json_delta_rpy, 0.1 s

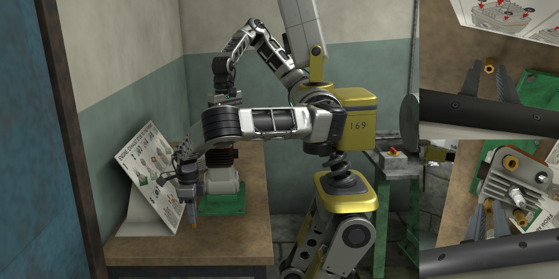R 330 -76 263, 0 0 -100, 81 58 0, 13. L 439 149 37, -1 0 -100, -2 -100 0, 25. Base. Camera 234 1195 616, 12 -95 -30, -99 -10 -8

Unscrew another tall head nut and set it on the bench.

{"right": {"rotation": {"roll": 0.0, "pitch": 0.0, "yaw": 11.4}, "grip": 0.06}, "left": {"position": {"x": -4.5, "y": 3.1, "z": 18.5}, "rotation": {"roll": 0.0, "pitch": 0.0, "yaw": -5.8}}}
